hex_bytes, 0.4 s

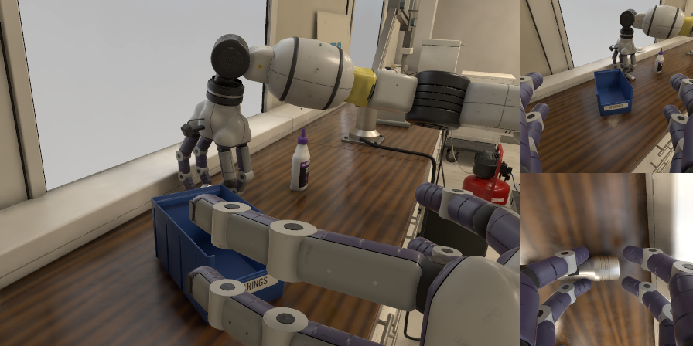R -109 395 943, -14 98 11, -77 -19 61, 55, tips 29 -40 235, 29 40 234, -29 40 234, -29 -40 234. L 75 171 311, -43 13 89, 90 9 42, 202, tips 29 117 235, 29 -117 234, -29 -117 234, -29 117 234. Camera 432, 2 35 94, 100 -4 0

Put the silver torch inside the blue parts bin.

7FF7F38258008007FFBA68008008008008008008008008008008008008008017FE801800800000800800800800800800800800800800800800
